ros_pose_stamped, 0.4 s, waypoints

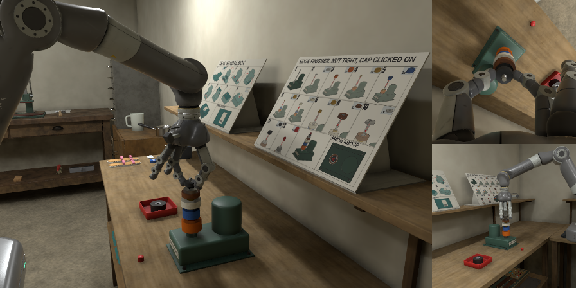R 580 173 232, 0 0 -100, -52 85 0, 29, tips 0 -27 175, 30 112 167, 0 26 178, -30 110 168. Camera 264 -660 543, 42 88 -23, 90 -43 0
pose: {position: {x: 0.5803, y: 0.1729, z: 0.2315}, orientation: {x: 0.271, y: -0.963, z: 0.002, w: 0.001}}
gripper: {position: 0.0294}
thumb: {thumb_x: 0.0000, thumb_y: -0.0271, thumb_z: 0.1752}
index: {index_x: 0.0303, index_y: 0.1118, index_z: 0.1673}
middle: {middle_x: 0.0000, middle_y: 0.0257, middle_z: 0.1777}
ring: {ring_x: -0.0303, ring_y: 0.1104, ring_z: 0.1684}

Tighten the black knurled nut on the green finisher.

pose: {position: {x: 0.5812, y: 0.1729, z: 0.2321}, orientation: {x: -0.128, y: -0.992, z: 0.003, w: -0.002}}
gripper: {position: 0.0146}
thumb: {thumb_x: 0.0000, thumb_y: -0.0170, thumb_z: 0.1722}
index: {index_x: 0.0303, index_y: 0.0995, index_z: 0.1745}
middle: {middle_x: 0.0000, middle_y: 0.0087, middle_z: 0.1724}
ring: {ring_x: -0.0303, ring_y: 0.1055, ring_z: 0.1715}
